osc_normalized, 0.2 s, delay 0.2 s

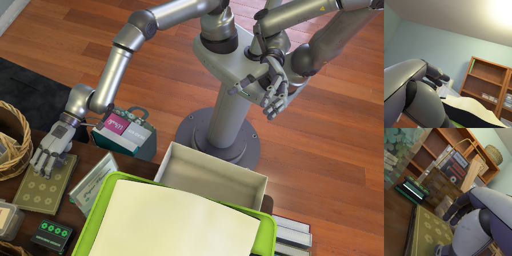R 851 -164 54, 56 10 -82, 77 30 56, 47, tips 17 20 137, 25 83 138, 5 84 138, -15 84 134. L 443 205 408, 97 -9 -24, -21 -83 -52, 106, tips 17 12 136, 28 -115 137, 5 -116 138, -18 -116 134. Camera 927 358 1033, -44 -27 -86, -66 75 10

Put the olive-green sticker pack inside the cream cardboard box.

[0.001, 0.000, -0.010, 0.000, 0.000, 0.000, 0.10, 0.000, 0.000, 0.000, 0.000, 0.000, 0.000, 0.000, 0.000, 0.000, 0.000, 0.000, 0.000, 0.000, 0.000, 0.000, 0.000, 0.000, 0.000, -1.00, 0.000, 0.000, 0.000, 0.000, 0.000, 0.000, 0.000, 0.000, 0.000, 0.000, 0.000, 0.000]
